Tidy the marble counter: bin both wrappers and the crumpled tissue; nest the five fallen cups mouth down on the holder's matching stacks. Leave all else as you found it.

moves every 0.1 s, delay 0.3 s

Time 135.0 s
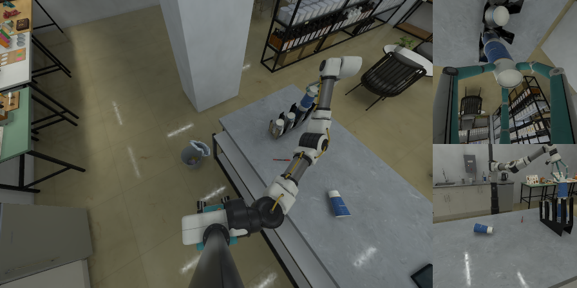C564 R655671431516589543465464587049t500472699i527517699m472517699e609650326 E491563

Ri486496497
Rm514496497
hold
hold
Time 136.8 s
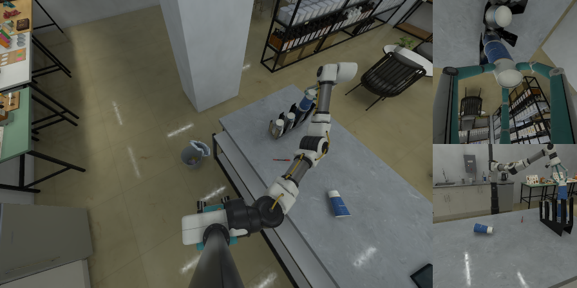C564 R657678432516589543465464587049t500471699i527517699m472517699e611654324 E491563

R506534502
R505532501
R505530501
R504530501i484496496
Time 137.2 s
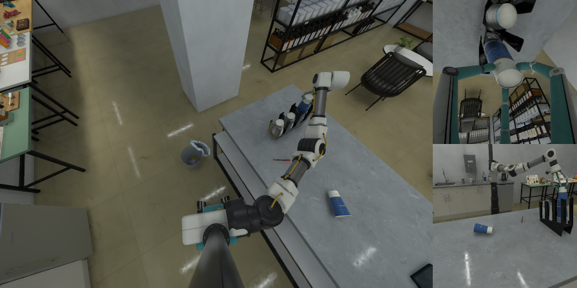C564 R660692434516589543465464587049t500472699i527517699m472517699e611659324 E491563

R504529501m516496496
R503524501t500502500m517496496
R502519499499500500500i487497498m512497498
R501512499t500501500i496499500m504499500
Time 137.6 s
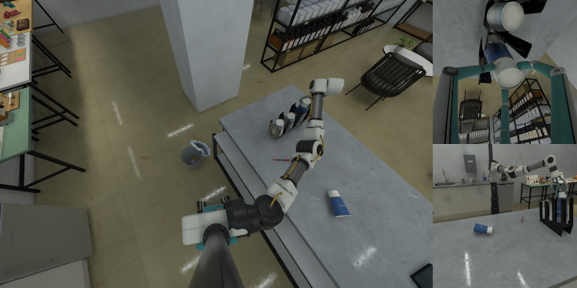C564 R662702435516589543465464587052t500472699i530518700m470518700e611663324 E491563

R500508498t500499500i499500500m501500500
R500506498t500498500i500500499m501500500
R499504498t500497500i500500499m500501500
Rt500497500i500501500m499500500
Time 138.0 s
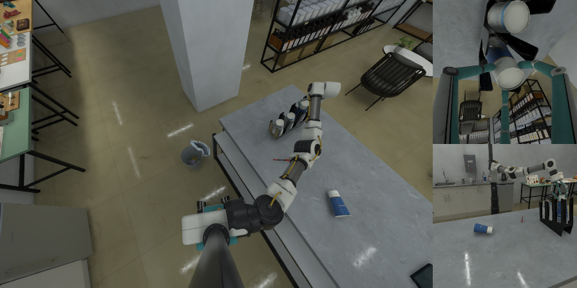C564 R664708436516589543465465587056t500472699i532519700m468519700e610664325 E491563

R497499497t500492500i503502500m496502500
Rt500490500i506503500m493503499
Ri505502500m495502500
Rt500496501i501500500m499500500
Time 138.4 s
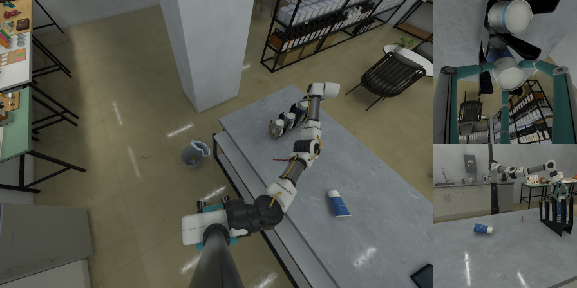C564 R664710436516589542465465587061t500468699i534520700m466520700e609665325 E491563

Rm502499500
Ri498499500
hold
hold
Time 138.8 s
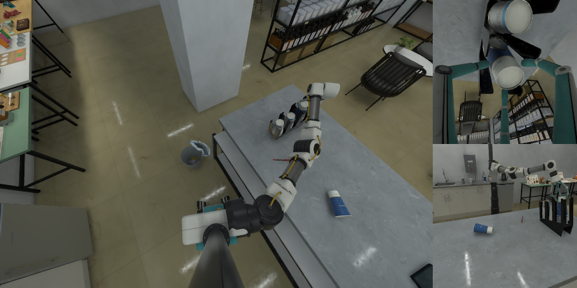C564 R664710436516589542465465587074t500459699i539522700m461522700e609665325 E491563

hold
R493483494
R489467491
R489450482
R493445471e519489481
R507453453
R520465439
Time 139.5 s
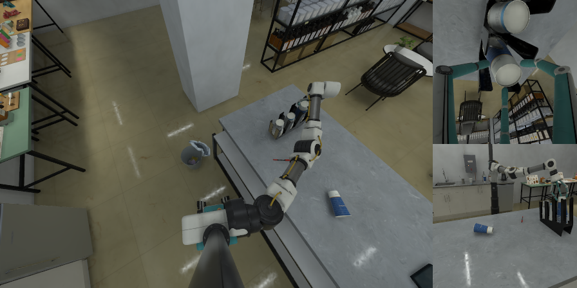C564 R663706435516589542465465587072t500458700i537521700m463521699e610664324 E491563

R527477436
R525483443
R518488458
R510491472
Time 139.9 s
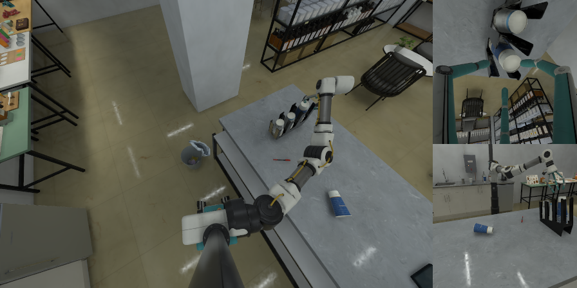C564 R664689423517589543465465587072t500458700i537521700m463521699e621662313 E491563

R504494485
hold
hold
hold
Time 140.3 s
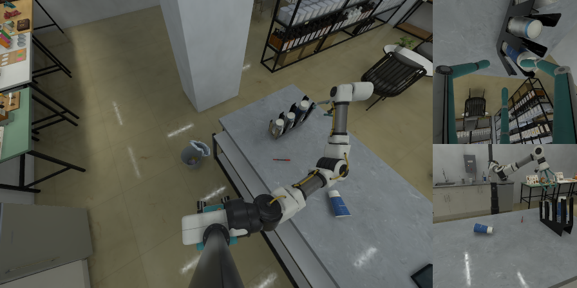C564 R671685409516589543465465587072t500458700i537521700m463521699e629661299 E491563

hold
hold
hold
R500499499
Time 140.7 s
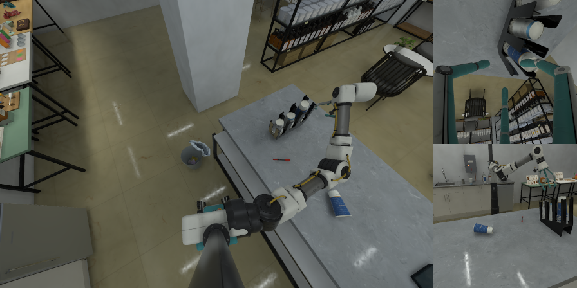C564 R672685407516589542465465587072t500458700i537521700m463521699e630661298 E491563

R500500499
hold
hold
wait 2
E494500
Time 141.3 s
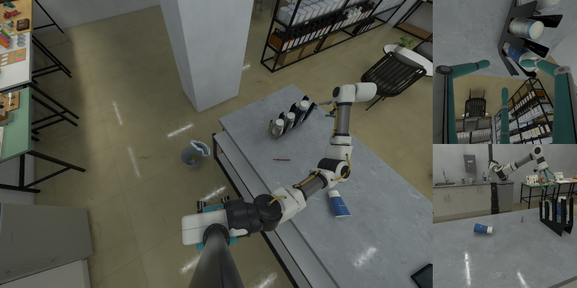C564 R672685407516589542465465587072t500458700i537521700m463521699e630661299 E491563

E475500
E445500
E411500
E380500
E357500
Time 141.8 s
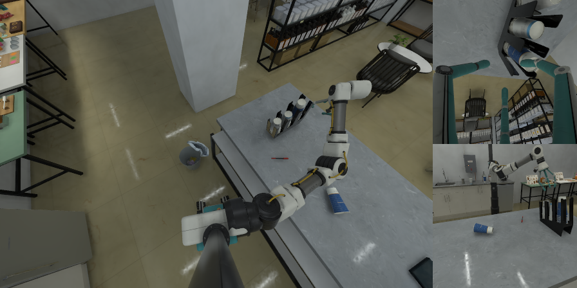C564 R664685415514589543461465585072t500458700i537521700m463521699e627661304 E489563

E342500
E337500
R500498497 E342500
E359500
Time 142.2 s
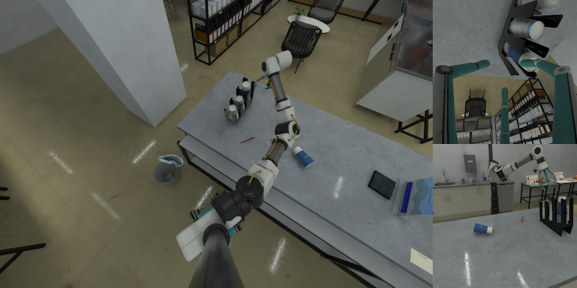C564 R562685471492589545426465557072t500458700i537521700m463521699e580661356 E461563

E384500
E417500
hold
hold
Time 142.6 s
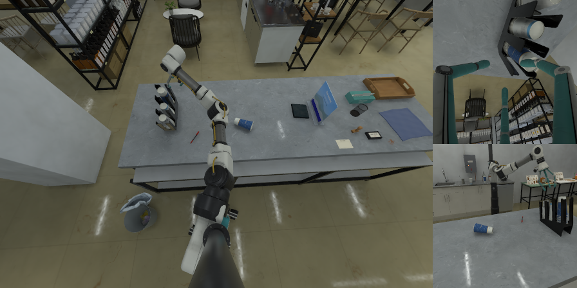C564 R409685461467589531406465501072t500458700i537521700m463521699e492661380 E424563

hold
hold
hold
hold
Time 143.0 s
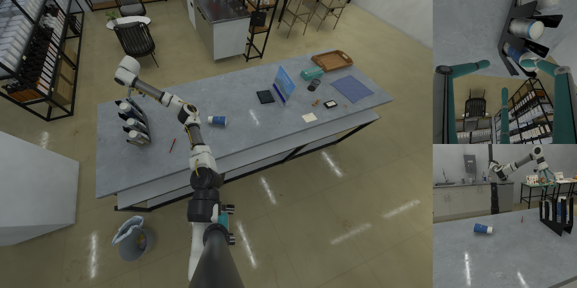C564 R362685436461589523408465481072t500458700i537521700m463521699e461661375 E412563

hold
B499499502
B496492512
B490481527
B484469545
B479460558
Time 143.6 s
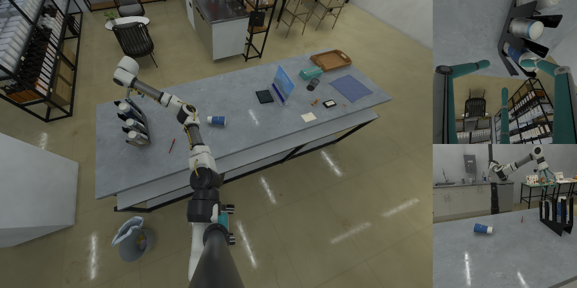C564 R361685435461589523408465481072t500458700i537521700m463521699e461661375 E411563

B476454567
B475451571
B476453570
B479459562
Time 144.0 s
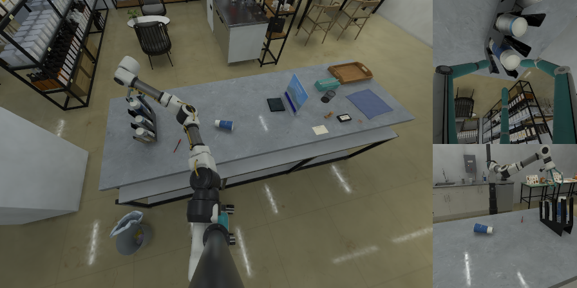C563 R361685439461589523408465481072t500458700i537521700m463521699e462661377 E411563

B483468550
B488478534
B494490517
hold
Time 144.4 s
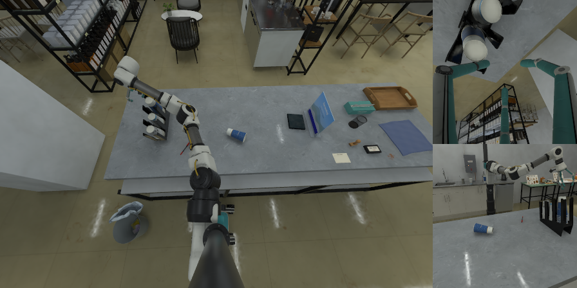C564 R361686435461589522408465481072t500458700i537521700m463521699e461661371 E411563

hold
hold
hold
hold
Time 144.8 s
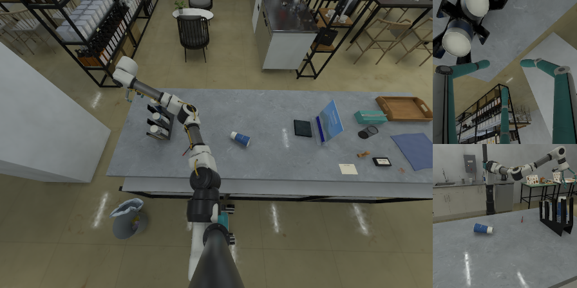C564 R361685432461589523408465481072t500458700i537521700m463521699e461661371 E411563

hold
hold
hold
hold
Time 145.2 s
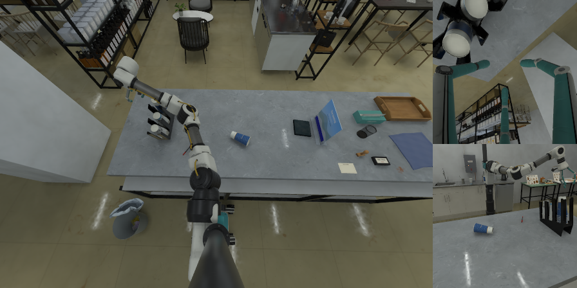C564 R361685435461589523408465481072t500458700i537521700m463521699e461661375 E411563

hold
R516504496499502497500t500495500i504502500m496502500
R531510495497504493500t500491500i508504500m493504500
R551518494495506489500i507504500
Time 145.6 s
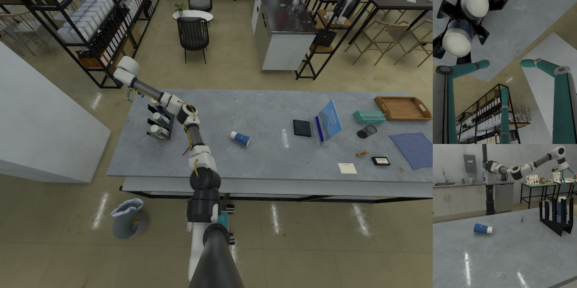C564 R361685435461589523408465481072t500458700i537521700m463521699e461661374 E411563

R564523493494508486500
R573527492493509483500
R576528492492509482500
R577529492492510482500t500499500
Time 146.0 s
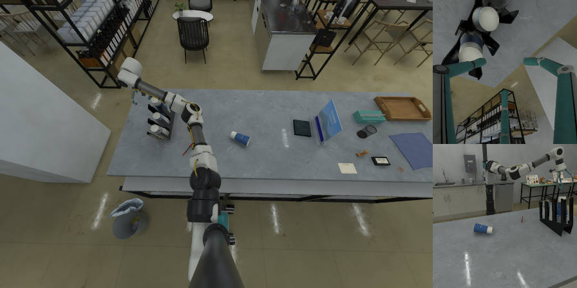C564 R372689434470593521405472486088t500450700i544525700m457525699e467660376 E411563

R576529492492510482500
R577529491492510482500
R577529491492510482500e528478498
R577530492492510481500
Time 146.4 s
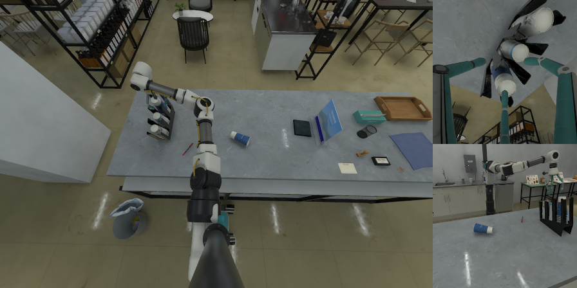C564 R398700432491598516400491499089t500449700i544525700m456525699e483653379 E411563

R576531492492510481500
R576531493492509482500
R576531493492509482500
R577531493492510482500
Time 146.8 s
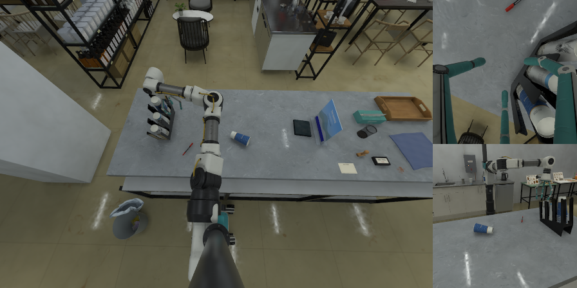C564 R425711429514599507401513510089t500449700i544525700m456525699e496642378 E411563

R577532492492510482500
R577532493492510482500
R577532493493510482500
R577532493493510481500
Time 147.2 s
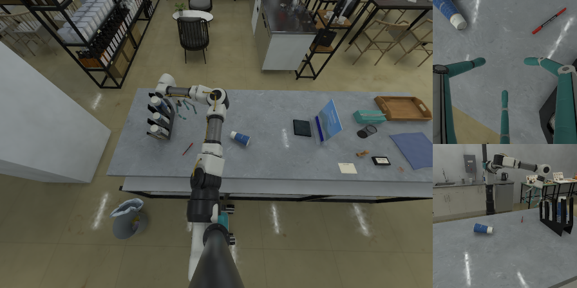C564 R449720426532595497407532518089t500449700i544525700m456525699e502636376 E411563

R577532493493510481500
R577533493493509482500
R577533493493509482500
R577533493493509482500
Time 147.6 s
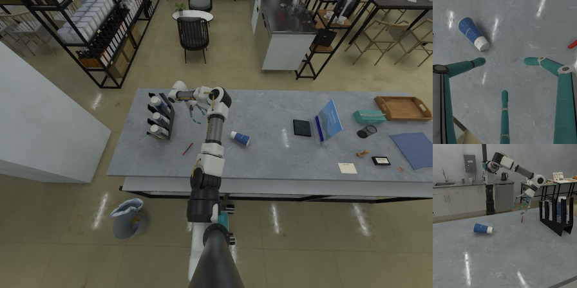C564 R479733423552583482420555525089t500449700i544525700m456525699e503634376 E411563

R575532493493509482500
R567528494494508484500
R556524494495507487500
R541516495497505491500
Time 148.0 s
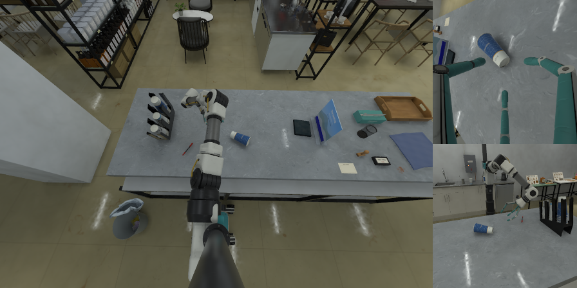C564 R506743420566569468437573527089t500449700i544525700m456525699e500638377 E411563

R527510496498503494500
R514504497
R506501497
hold
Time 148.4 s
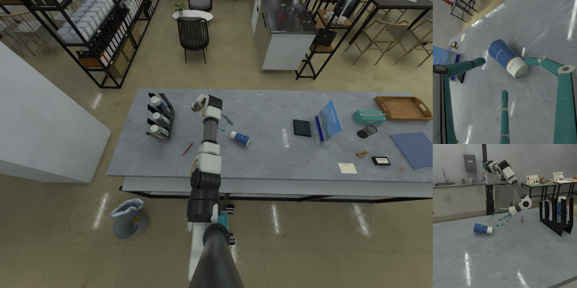C564 R525751418572556459451583527089t500449700i544525700m456525699e494648378 E411563

hold
hold
R499512498
R499526497500501499500
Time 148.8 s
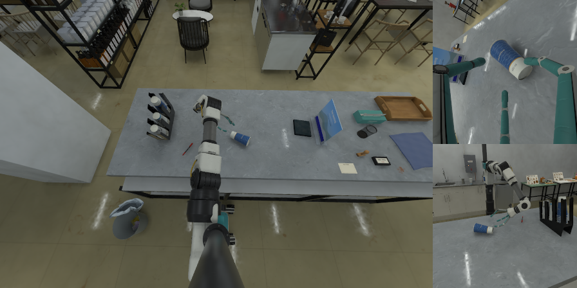C564 R528752418572555458452584527089t500449700i544525700m456525699e493650379 E411563

R501539494
R504541493500501499500
R511536490501501500500
R516529487
R522522485
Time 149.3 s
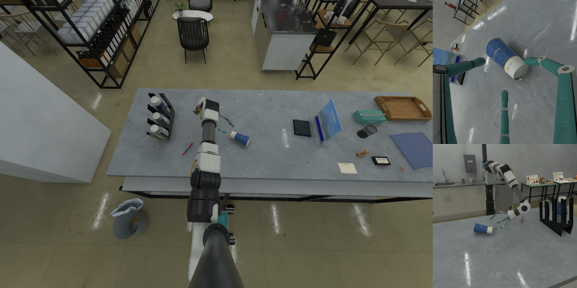C564 R527759418572554457453584527089t500449700i544525700m456525699e490657379 E411563

R522518484
R520514486
R515510489500500500500t500503500i498499500m503499500
R509505493t500508500i493496500m507496500
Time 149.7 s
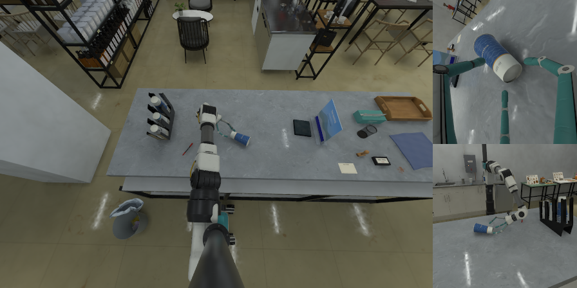C564 R532770414572554457454584528089t500449700i544525700m456525699e488665378 E411563

Rt500512500i490494500m510494500
R501498497t500512500i490494500m510494500
Rt500512500i489494500m510494500
Rt500500499i489494500m499500500
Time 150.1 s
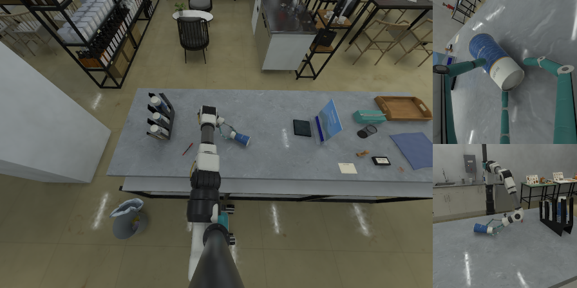C564 R537775411572554457454584528083t500452700i542524700m459524699e488667378 E411563

Rt500503499i496498499m504497499
Rt500508498i493496498m511494498
R500496498t500512498i491495497m517492497
R500484498i489494497
